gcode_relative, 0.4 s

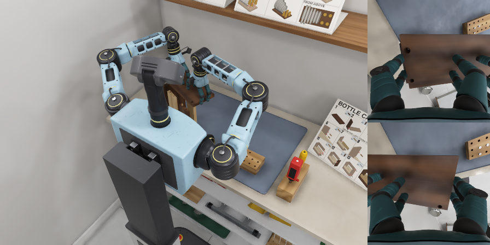R 439 136 342, 7 18 -98, -33 -92 -19, 89, tips 19 -53 131, 19 52 131, -19 52 132, -19 -53 131. L 497 287 336, -5 -19 -98, -33 -92 20, 89, tips 19 53 131, 19 -52 131, -19 -52 131, -19 53 131. Base. Camera -461 -561 1291, 53 47 -71, 60 -79 -8

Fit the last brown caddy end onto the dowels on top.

T1 G91 G1 X-16.6 Y13.6 Z0.7 A-0.3 B0.0 C-1.5 S74.5
T1 M100 (index) 0.0 1.4 -0.3
T2 G91 G1 X-11.3 Y11.8 Z-0.9 A0.1 B-0.2 C-1.8 S73.6
T2 M100 (middle) 0.0 -1.0 0.0
